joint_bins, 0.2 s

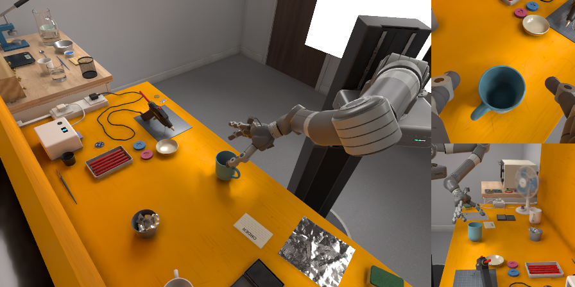R joints 32 79 -46 145 155 84 -52, 46 -462 162, -3 -78 -62, -100 3 0, 125, tips 0 -75 176, 30 122 159, 0 73 178, -30 125 157. Torso joints 913. Camera 801 -514 889, -73 -1 -68, -6 100 5

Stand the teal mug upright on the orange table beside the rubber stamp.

128 124 125 131 125 128 127 210 128 128 128 128 129 127 128 128 128 128 128 128 127
